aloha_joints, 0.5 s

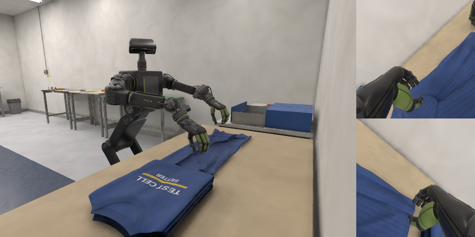R joints 78 50 -85 69 66 -42 27, 664 -364 892, 12 0 -99, 99 1 12, 32, tips 15 23 124, 21 71 125, 4 70 125, -13 71 122, -27 73 109. L joints 72 17 -73 85 33 -72 57, 612 -3 936, 17 -3 -99, -97 18 -17, 32, tips 15 -23 124, 21 -70 126, 4 -71 125, -13 -71 122, -27 -72 109. Torso joints 403. Base. Camera 1037 -1113 1202, -53 82 -21, 84 54 0
[1.256, 0.291, -1.279, 1.487, 0.579, -1.251, 1.001, 0.34, 0.015, -0.023, 0.124, 0.021, -0.070, 0.126, 0.004, -0.071, 0.125, -0.013, -0.071, 0.122, -0.027, -0.072, 0.109, 1.353, 0.881, -1.486, 1.200, 1.145, -0.728, 0.476, 0.34, 0.015, 0.023, 0.124, 0.021, 0.071, 0.125, 0.004, 0.070, 0.125, -0.013, 0.071, 0.122, -0.027, 0.073, 0.109, 0.403, 0.000, 0.000, 0.000]

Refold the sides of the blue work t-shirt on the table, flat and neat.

[1.256, 0.291, -1.279, 1.487, 0.579, -1.251, 1.001, 0.34, 0.015, -0.023, 0.124, 0.021, -0.071, 0.126, 0.004, -0.071, 0.125, -0.012, -0.071, 0.121, -0.027, -0.072, 0.109, 1.329, 0.736, -1.452, 0.887, 1.370, -0.752, 0.145, 0.34, 0.015, 0.023, 0.125, 0.021, 0.071, 0.125, 0.004, 0.070, 0.125, -0.012, 0.070, 0.122, -0.028, 0.072, 0.109, 0.403, 0.000, 0.000, 0.000]
